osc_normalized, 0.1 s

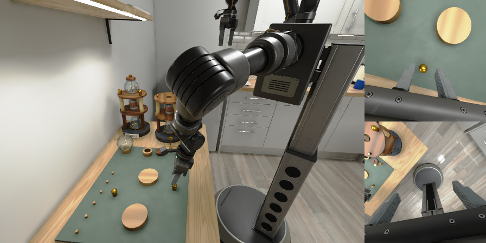R 384 -37 1327, 0 0 -100, 0 -100 0, 110. L 275 522 839, 24 18 -96, 60 -80 0, 42. Base. Camera -37 895 1361, 53 -71 -47, -79 -61 3

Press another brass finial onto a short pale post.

[0.000, 0.000, 0.000, 0.000, 0.000, 0.000, -1.00, 0.000, 0.000, 0.000, 0.000, 0.000, 0.000, 0.23, 0.000, 0.000, 0.000]
